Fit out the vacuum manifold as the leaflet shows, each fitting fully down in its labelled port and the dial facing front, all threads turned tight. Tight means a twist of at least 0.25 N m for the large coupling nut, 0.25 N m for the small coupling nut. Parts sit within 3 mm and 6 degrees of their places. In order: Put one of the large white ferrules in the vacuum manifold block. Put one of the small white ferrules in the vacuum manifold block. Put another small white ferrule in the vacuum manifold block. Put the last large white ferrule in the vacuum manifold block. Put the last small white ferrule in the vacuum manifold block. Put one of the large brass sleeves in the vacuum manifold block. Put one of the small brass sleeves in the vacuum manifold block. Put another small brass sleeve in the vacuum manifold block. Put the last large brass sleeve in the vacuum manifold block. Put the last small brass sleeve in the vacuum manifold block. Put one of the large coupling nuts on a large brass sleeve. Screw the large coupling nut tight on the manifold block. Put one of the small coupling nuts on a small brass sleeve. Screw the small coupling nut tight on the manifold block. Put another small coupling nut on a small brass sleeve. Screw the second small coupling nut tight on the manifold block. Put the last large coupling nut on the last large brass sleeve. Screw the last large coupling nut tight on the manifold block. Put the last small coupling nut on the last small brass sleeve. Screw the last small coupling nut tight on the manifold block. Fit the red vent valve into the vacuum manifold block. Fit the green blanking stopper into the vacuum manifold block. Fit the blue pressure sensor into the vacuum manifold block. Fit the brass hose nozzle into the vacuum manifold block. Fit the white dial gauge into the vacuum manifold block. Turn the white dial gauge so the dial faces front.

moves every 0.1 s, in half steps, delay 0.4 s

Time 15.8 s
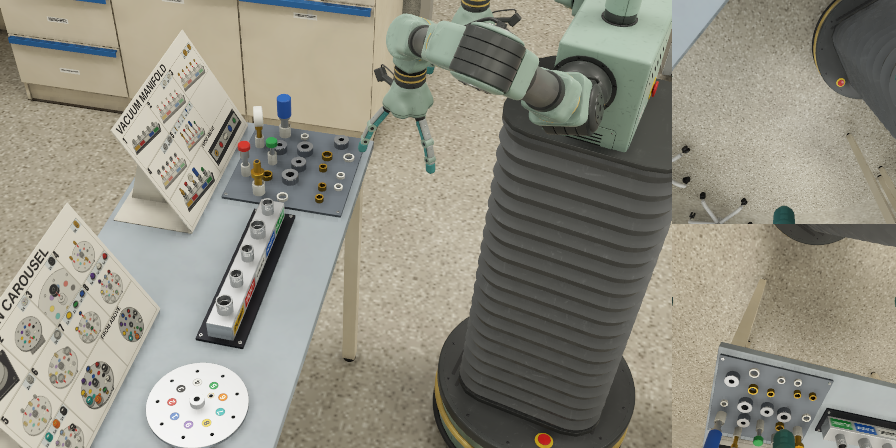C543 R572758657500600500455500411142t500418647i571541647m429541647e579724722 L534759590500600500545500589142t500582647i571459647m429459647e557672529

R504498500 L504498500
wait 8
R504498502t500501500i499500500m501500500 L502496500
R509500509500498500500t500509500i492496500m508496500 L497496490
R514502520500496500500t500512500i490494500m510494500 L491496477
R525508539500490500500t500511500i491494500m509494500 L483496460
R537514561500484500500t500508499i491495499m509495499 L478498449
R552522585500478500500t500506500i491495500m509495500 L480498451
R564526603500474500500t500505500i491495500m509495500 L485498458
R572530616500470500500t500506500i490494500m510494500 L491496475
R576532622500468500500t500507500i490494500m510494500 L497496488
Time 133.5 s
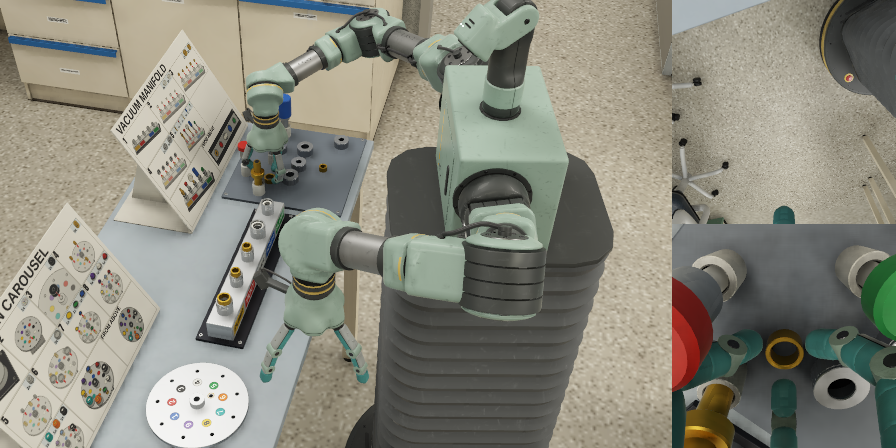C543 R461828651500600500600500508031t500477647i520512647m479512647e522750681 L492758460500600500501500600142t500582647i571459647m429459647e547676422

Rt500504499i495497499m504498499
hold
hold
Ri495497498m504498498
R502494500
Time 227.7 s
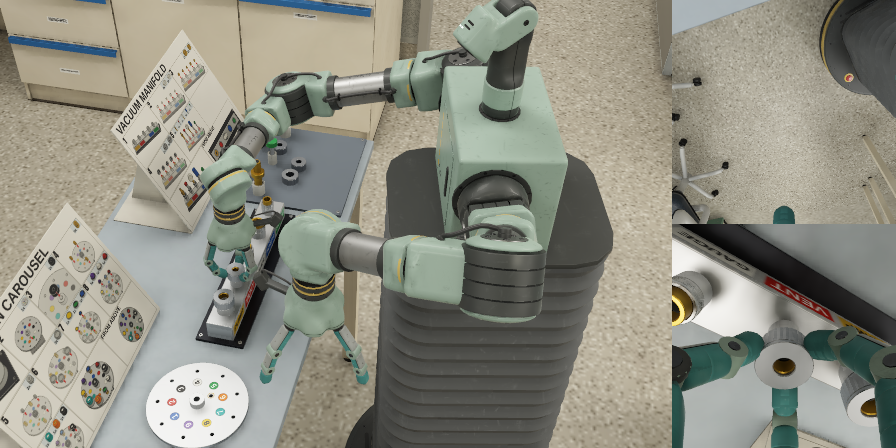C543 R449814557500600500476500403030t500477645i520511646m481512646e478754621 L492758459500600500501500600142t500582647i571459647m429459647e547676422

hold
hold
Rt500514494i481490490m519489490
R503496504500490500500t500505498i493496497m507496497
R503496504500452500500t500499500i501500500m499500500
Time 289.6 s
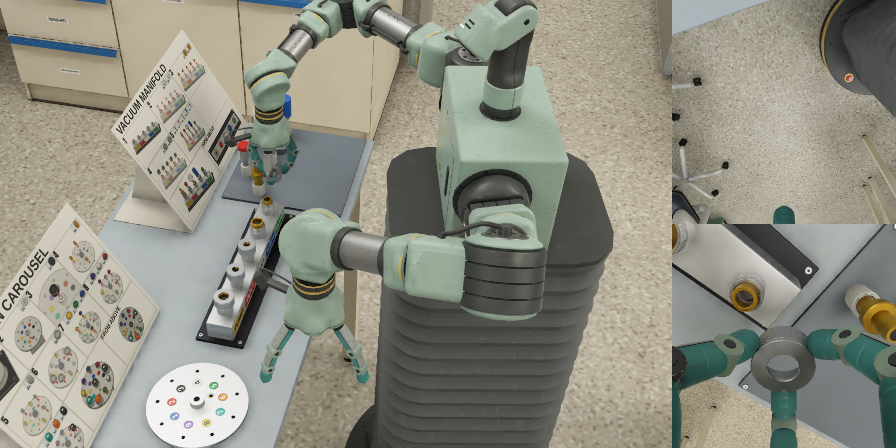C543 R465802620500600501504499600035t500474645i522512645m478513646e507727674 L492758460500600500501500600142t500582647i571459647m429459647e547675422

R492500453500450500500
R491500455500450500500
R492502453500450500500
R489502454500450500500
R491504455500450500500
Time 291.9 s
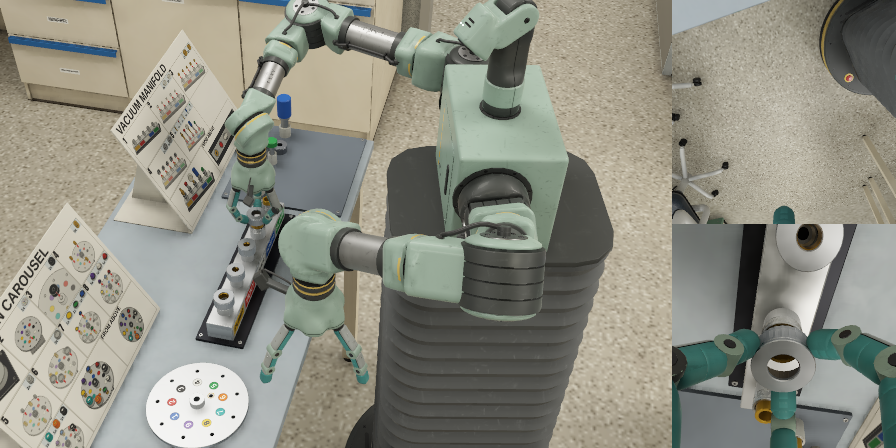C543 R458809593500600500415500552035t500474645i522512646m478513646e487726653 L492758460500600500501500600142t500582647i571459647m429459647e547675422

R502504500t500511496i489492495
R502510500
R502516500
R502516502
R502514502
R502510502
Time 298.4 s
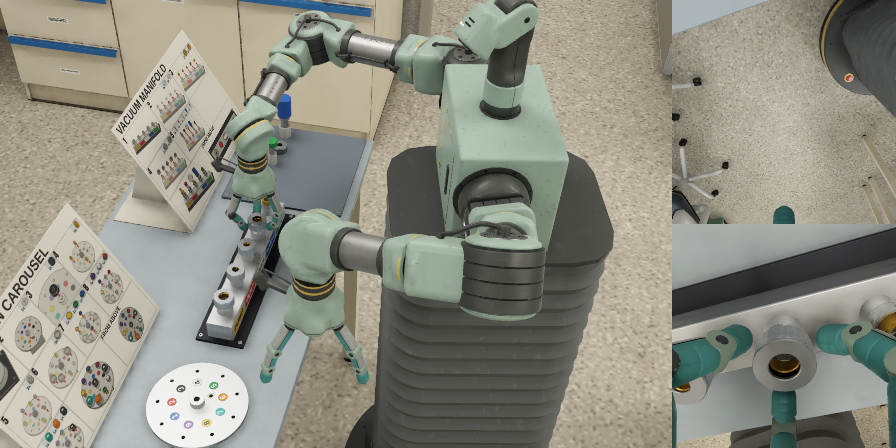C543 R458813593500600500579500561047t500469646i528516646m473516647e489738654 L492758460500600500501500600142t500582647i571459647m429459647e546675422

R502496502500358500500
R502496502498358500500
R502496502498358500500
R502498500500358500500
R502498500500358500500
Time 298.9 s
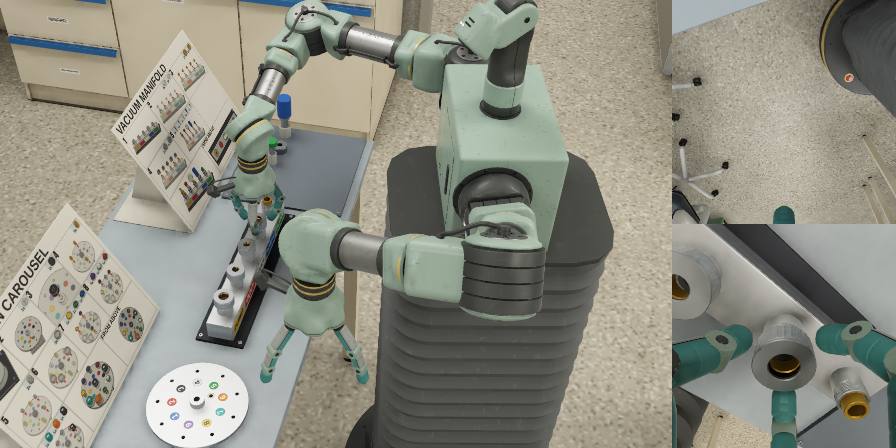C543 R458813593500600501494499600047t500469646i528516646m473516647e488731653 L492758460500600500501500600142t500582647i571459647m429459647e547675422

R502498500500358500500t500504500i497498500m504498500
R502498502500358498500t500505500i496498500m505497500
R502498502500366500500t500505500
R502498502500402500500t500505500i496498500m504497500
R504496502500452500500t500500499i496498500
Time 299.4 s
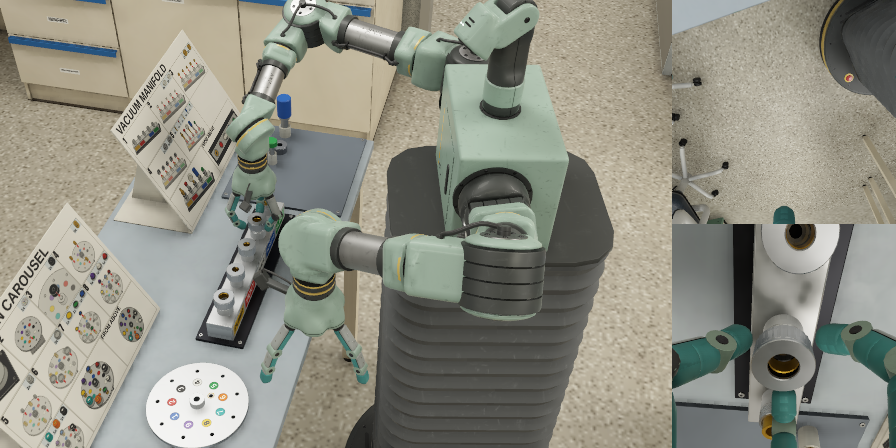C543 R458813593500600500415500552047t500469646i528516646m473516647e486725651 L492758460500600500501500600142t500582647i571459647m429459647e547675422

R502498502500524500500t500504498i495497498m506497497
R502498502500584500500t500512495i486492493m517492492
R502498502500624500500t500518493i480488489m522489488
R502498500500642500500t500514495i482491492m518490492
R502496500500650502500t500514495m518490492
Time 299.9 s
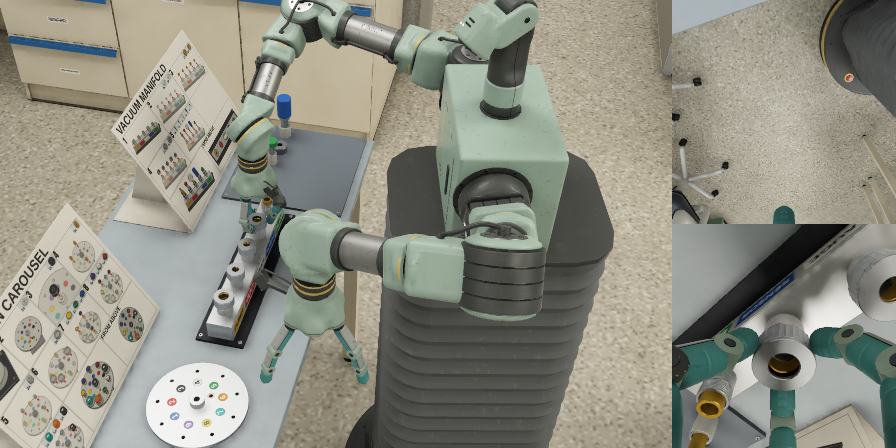C543 R458813593500600500401500487038t500473647i523514647m476512647e486721649 L492758459500600500501500600142t500582647i571459647m429459647e546675422

R502496500500652502500t500513495m517490492
R502496500500654502500t500514495i482491492m518489491
R502498500500654500500t500515493i480490490m520488489
R502498502500654500500t500513495i482492492m517490491
R502496502500654500500t500514494i481490491m519489490
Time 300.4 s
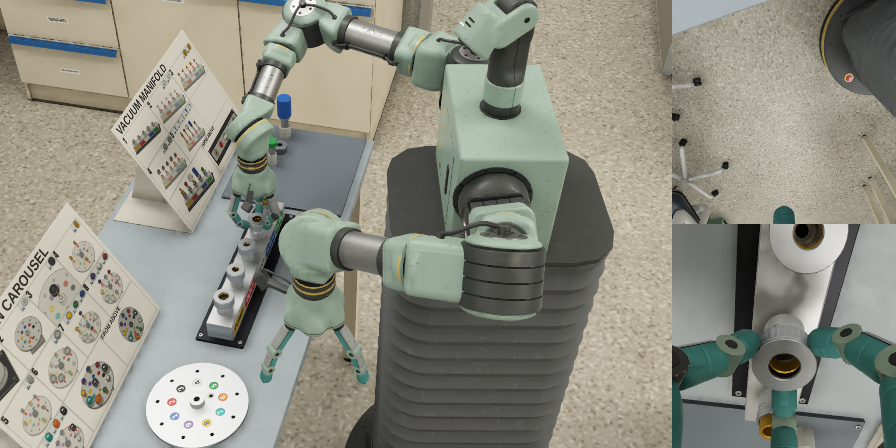C543 R458813593500600500424500565034t500475646i523512646m479513646e486725651 L492758460500600500501500600142t500582647i571459647m429459647e547675422

R502496502502652502500t500516493i479489489m521487488
R502498502502652502500i478489489m522487488
R502498502502652500500
R502498502500654500500
R502496502500654500500
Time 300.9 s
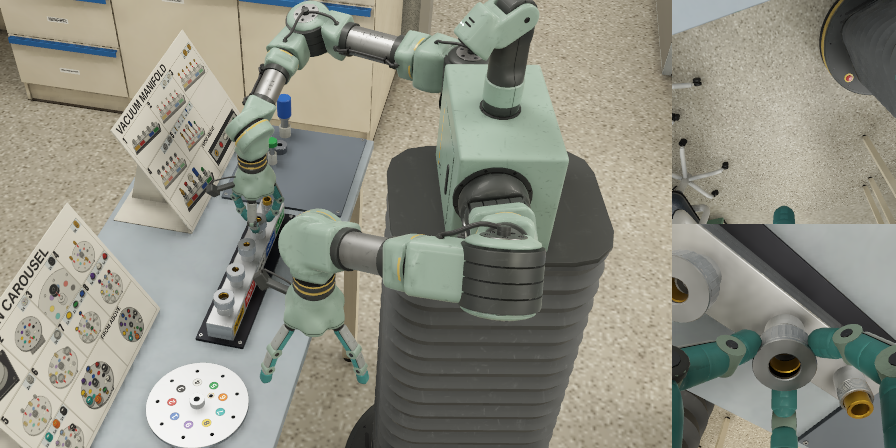C543 R458813593501600500518500598034t500475646i523513646m479513646e488732653 L492758459500600500501500600142t500582647i571459647m429459647e546675422

R502496502500654502500
R502498502500654502500
R502498502500652500500
R502496502500652500500
R504496502500652500500
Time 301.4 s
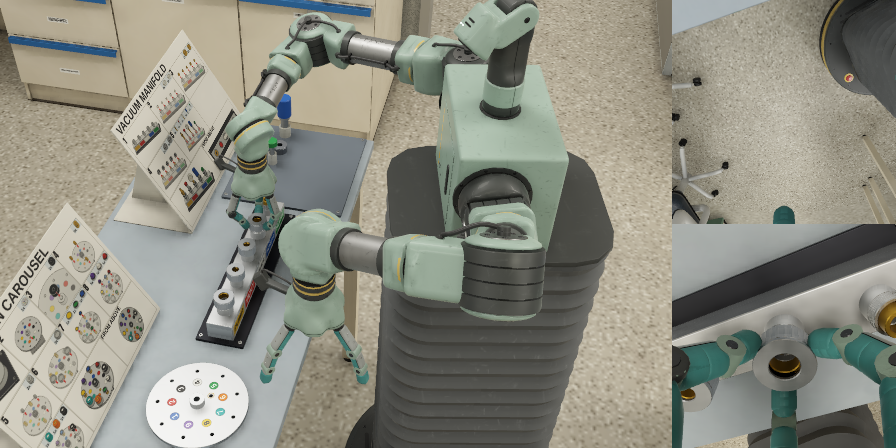C543 R458813593500600500594500534034t500475646i523513646m479512646e489739654 L492758459500600500501500600142t500582647i571459647m429459647e547675422

R504496502502654500500t500514494i480490490m520488489
R504498502500654500500t500516493i478489488m522487488
R504498502500654500500
R504496502500654500500
R504496500500652500500
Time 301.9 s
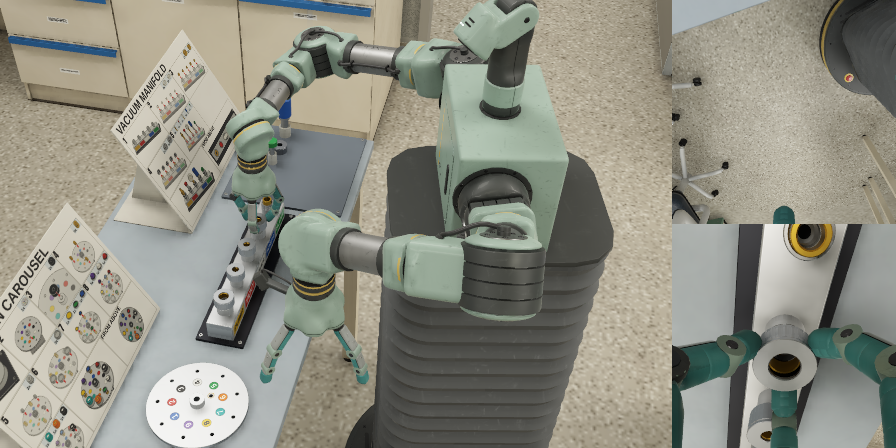C543 R458813593500600500577500437034t500475646i523513646m479513646e491747655 L492758459500600500501500600142t500582647i571459647m429459647e547675422

R502496500500652500500
R502496500500652500500t500514495i481491491m519489490
R502498500500646500500t500511496i484493493m516491492
R502496500500608500500t500512496i483492493m517490492
Rt500511496i484493493m516491493
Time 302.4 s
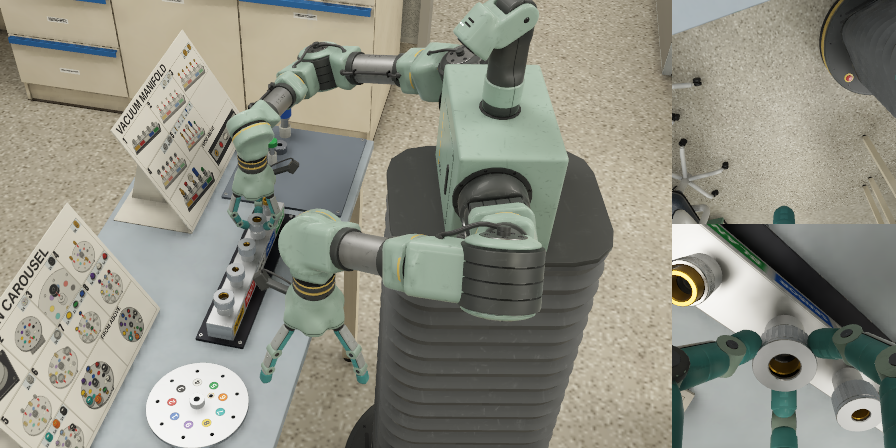C543 R458813593500600500484500401034t500475646i523513646m478512646e494755654 L492758460500600500501500600142t500582647i571459647m429459647e547675422

hold
Rm515492493
Rt500511496i485493493
hold
Rt500509497i488495495m512493495
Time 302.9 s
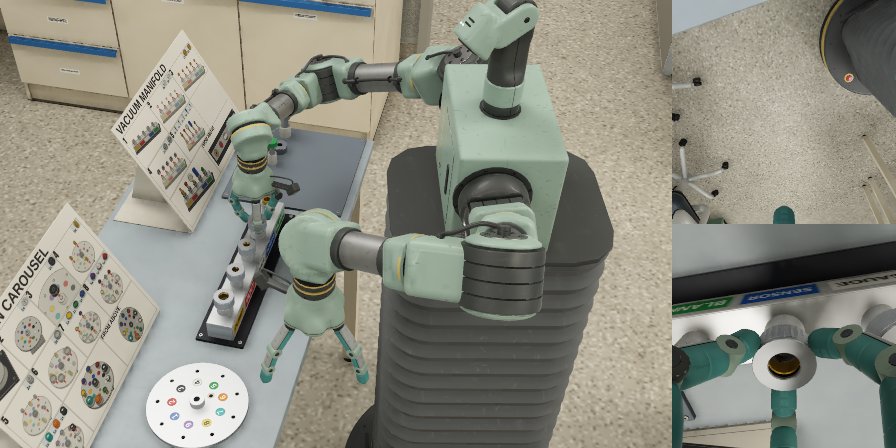C543 R458813593500600500421500439035t500475646i523513646m478512646e495762652 L492758460500600500501500600142t500582647i571459647m429459647e547675422

Rt500503499i496498499m504498499
R502498500500492500500t500499500i501500500m499500500
R502498500500454500500t500498500i502501500m498501500
R502498500500408500500t500497500i503502500m498502500
R504498502500374500500t500497500i503502500m498502500
R502498502500358500500t500497500i502501500
R504498502500352500500m497501500
R502498502500350500500i500501500
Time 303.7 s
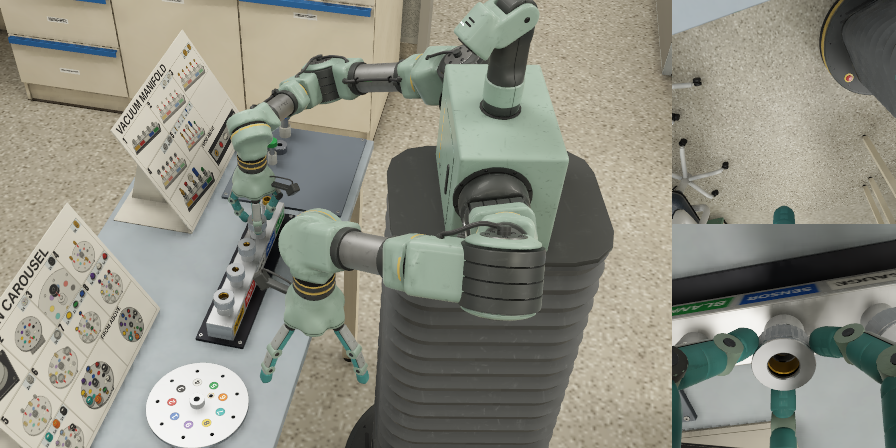C543 R458813593500600500423500436038t500473647i524513646m476513647e495762652 L492758460500600500501500600142t500582647i571459647m429459647e546675422

R502496502498350500500i501501500m498501500
R502496502498350498500
R504496502500350498500
R504498502500350500500
R502498502500350500500
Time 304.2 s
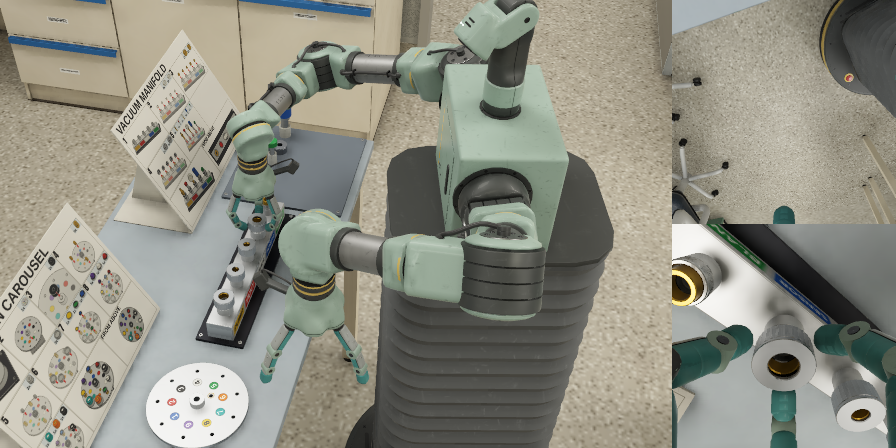C543 R458813593500600501504501400045t500469647i527515646m473515647e493754654 L492758460500600500501500600142t500582647i571459647m429459647e546675422

R502498500498350500500
R502498500498348500500t500499500
R502498500500348500500
R502496502500348500500
R502496502500350500500
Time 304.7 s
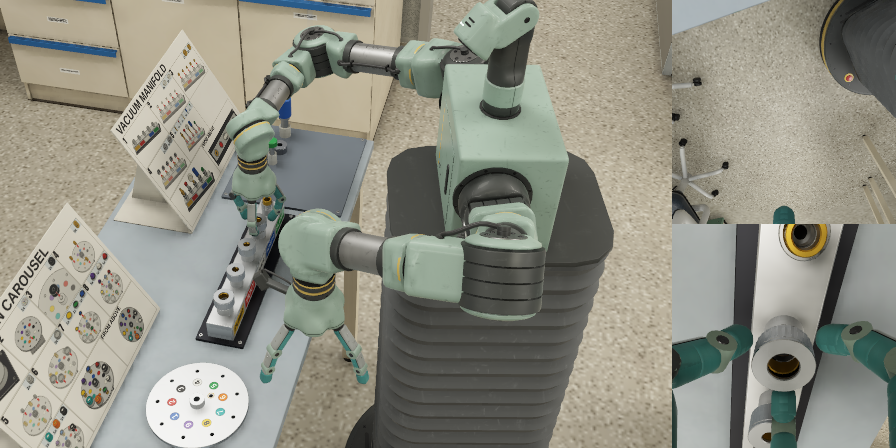C543 R458813593500600500582500443047t500469647i528516646m472516647e491745655 L492758460500600500501500600142t500582647i571459647m429459647e546675422

R504496502500350500500
R504498502500350500500
R502498500500348500500
R502498500500348500500
R502498500500348498500
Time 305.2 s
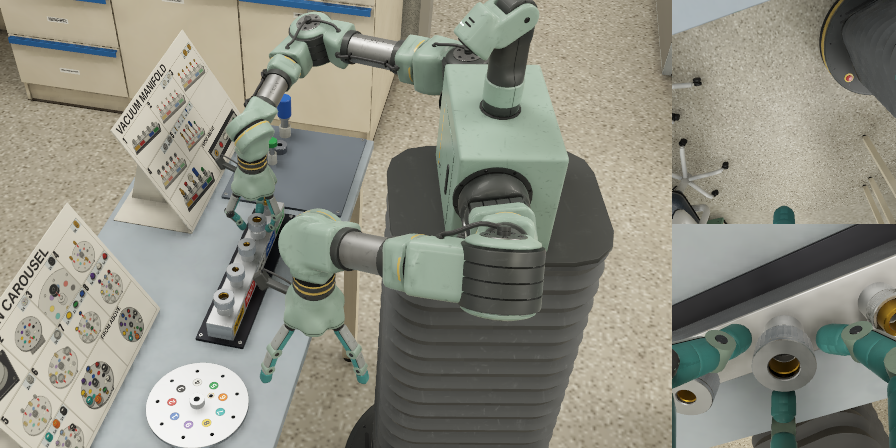C543 R458813593500600500591500541048t500468647i528516646m472516647e489738654 L492758460500600500501500600142t500582647i571459647m429459647e546675422

R502498502500350498500
R502496502500350498500
R502498502498350500500
R502496502498350500500
R502498502498348500500t500504500i497498500m505498500
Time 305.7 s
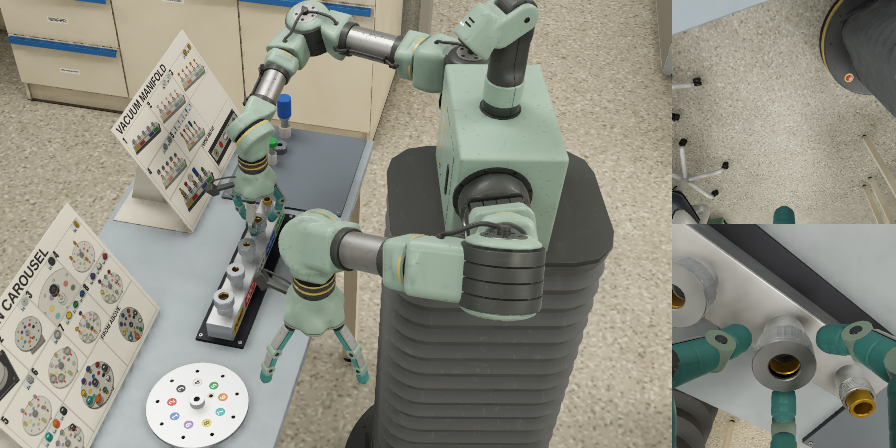C543 R458813593500600501501499600048t500468647i528516646m472516647e487731653 L492758460500600500501500600142t500582647i571459647m429459647e546675422

R504498500500348500500t500505500i496498500m505497500
R502498500500356500500t500505500i496498500m505497500
R502498500500396500500t500505500i496498500m504497499
R502496502500448500500t500504500i496498500m501500499
R502498502500522500500t500505498i495497498m508496497
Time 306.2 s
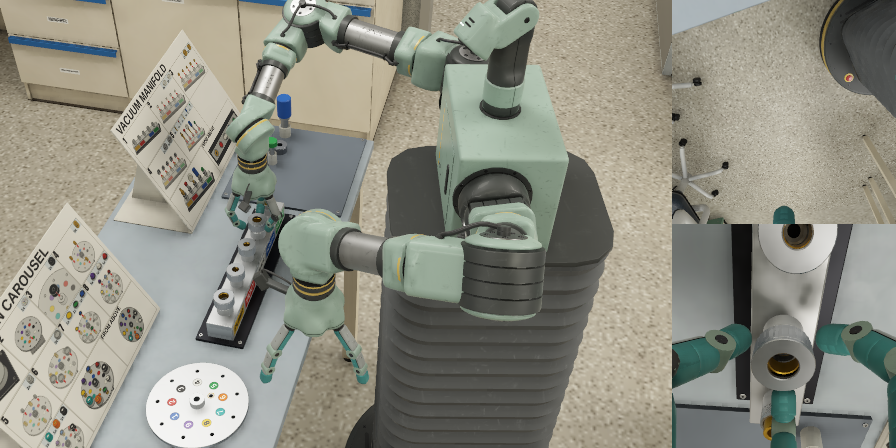C543 R458813593500600500415500553046t500469647i527516646m473515647e486724651 L492758460500600500501500600142t500582647i571459647m429459647e547675422

R502498502500584500500t500512494i486492493m518491492
R502498502500624500500t500513494i485491492m519489491
R502496502500644500500i486493494m516490493
R502496502500650500500i486493494m516489493
R502496500500652500500i485493493m516488492
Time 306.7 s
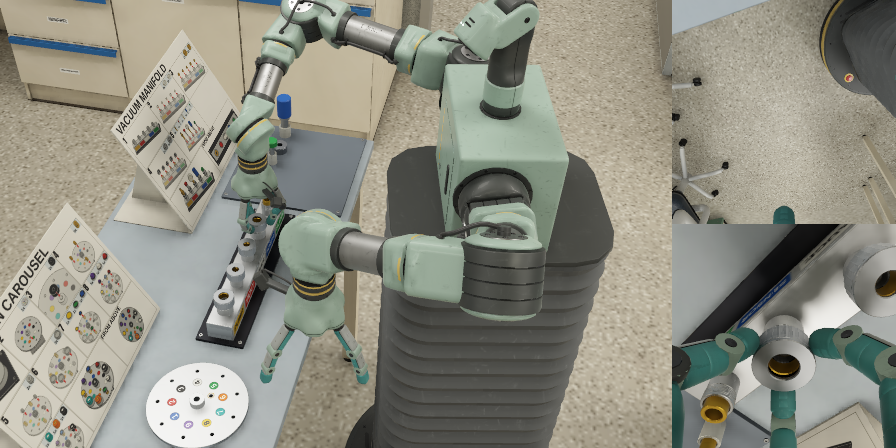C543 R458813593500600500400500493037t500473647i523514647m476513647e486721649 L492758459500600500501500600142t500582647i571459647m429459647e547675422

R502496500500652502500t500514494i482492492m518487491
R502496500500652502500t500513495i485494493m515488492
R502496500500654502500i484493493m516488492
R502496502500654500500t500515494i482491492m519487490
R502496502500654500500t500517493i480490490m521485488
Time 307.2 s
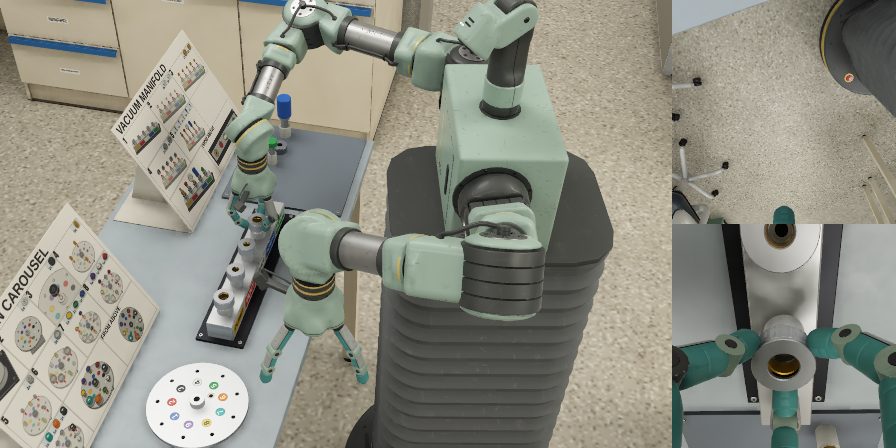C543 R458813593501600500436500577035t500474646i522512646m479513646e487726651 L492758460500600500501500600142t500582647i571459647m429459647e547675422

R502496500500654500500t500515494i482491492m519486490
R502496500502652500500t500516493i481491491m520485489
R502496500502652500500t500517493i480490490m521485488
R502496500502652502500
R502496500500654502500
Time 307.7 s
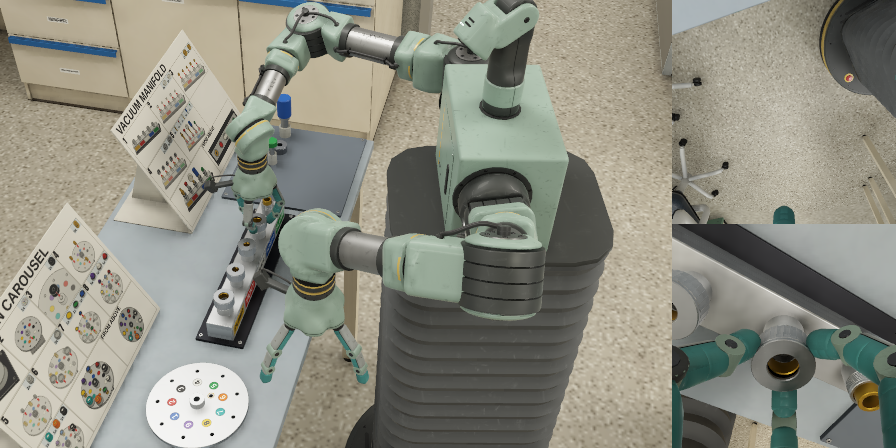C543 R458813593500600500534500594034t500475646i522512646m478513646e488733654 L492758460500600500501500600142t500582647i571459647m429459647e547675422

R502496500500654502500
R502496502500654500500
R502496502500652500500
R502496502500652500500t500516493i481491491m520485489
R502496500502654500500t500514494i483492492m518486490
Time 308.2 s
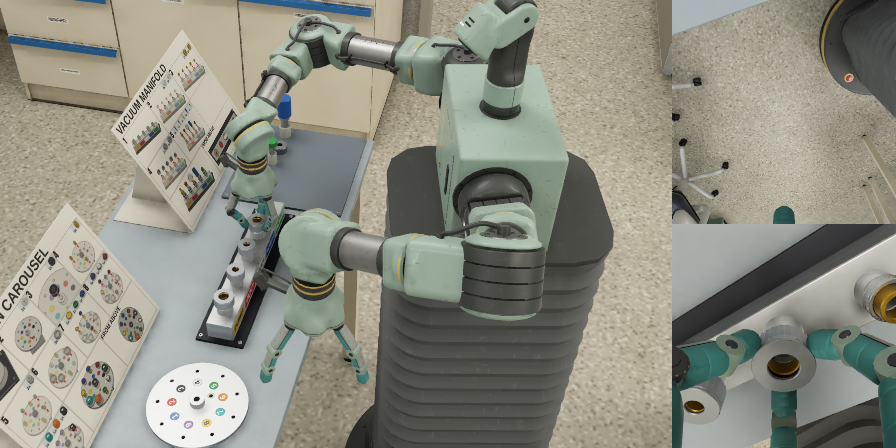C543 R458813593500600500598500518034t500475646i522512646m478513646e490740655 L492758460500600500501500600142t500582647i571459647m429459647e547675422

R502496500502654500500t500512495i485493493m516487492
R502498502502654500500t500514494i483492492m518486490
R502498502500652502500t500516493i481491490m520485488
R502496502500652502500t500517493i480490490
R502496502500652500500
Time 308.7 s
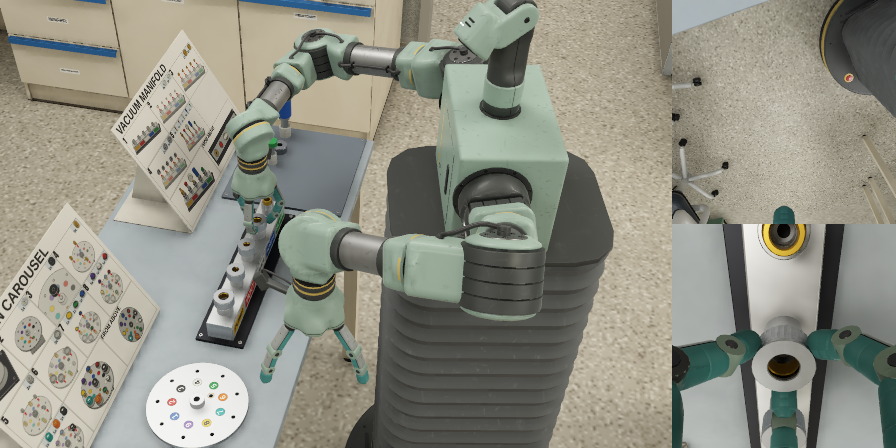C543 R458813593500600500566500424034t500475646i522513646m478513646e492749655 L492758459500600500501500600142t500582647i571459647m429459647e547675422

R502496502500654500500t500514494i483492492m517486490
R502496502500646500500t500512495i485494493m515487492
R502496502500608500500t500514494i483492492m517486491
Rt500513495i485493493m515487492
Rt500512495i486494494m514488492
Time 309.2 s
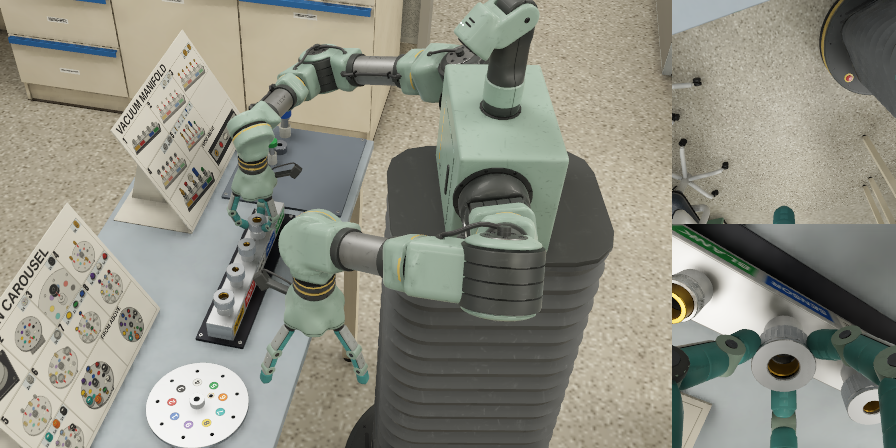C543 R458813593500600500468500405034t500475646i522513646m478512646e494757654 L492758459500600500501500600142t500582647i571459647m429459647e547675422

hold
Rt500514494i484493492m517487491
Rt500516493i481491491m519485489
Rt500513495i485493493m516488492
Rt500504499i495497498m505496498
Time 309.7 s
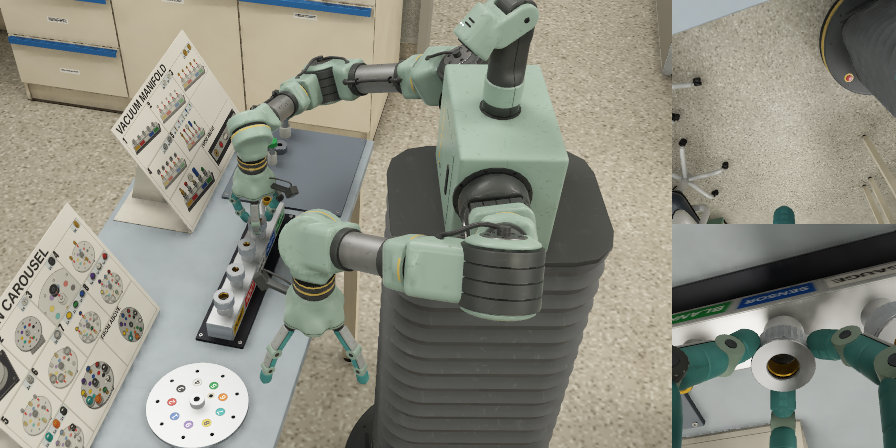C543 R458813593500600500417500445034t500474646i522513646m478512646e496763652 L492758459500600500501500600142t500582647i571459647m429459647e546675422

R502496502500492500500t500499500i501500500m499500500
R502496502500452500500t500498500i502501500m498501500
R504498502500408500500t500497500i503502500m497501500
R504498502500372500500t500497500m497502500
R504498502500356500500t500498500i502501500
R502498500500350500500m498502500
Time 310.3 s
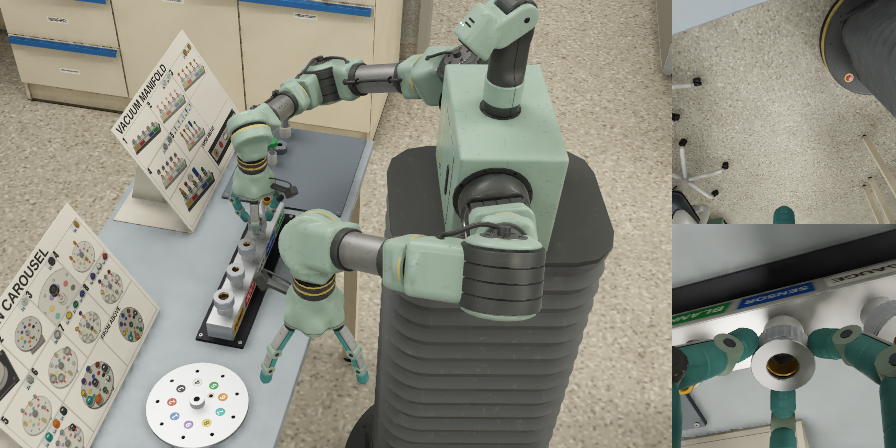C543 R458813593500600500416500446036t500473647i522513646m477513647e496763652 L492758459500600500501500600142t500582647i571459647m429459647e546675422

R502498500500350500500t500499500i502501500
R502498500500348500500
R502498502500348498500
R504496502500348498500
R502496502500348498500
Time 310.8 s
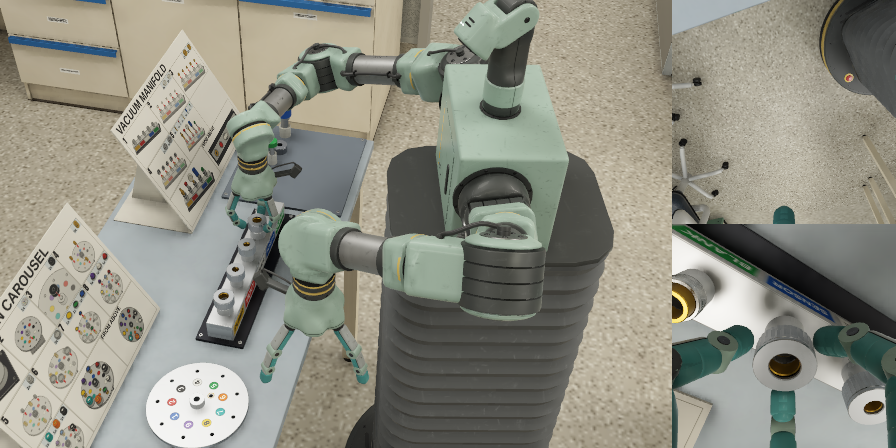C543 R458813593500600500489500401044t500470647i526515646m473515647e494756654 L492758460500600500501500600142t500582647i571459647m429459647e546675422

R502496502498348500500
R502498502498348500500
R504498502498348500500
R504498500500348500500
R502496500500348500500
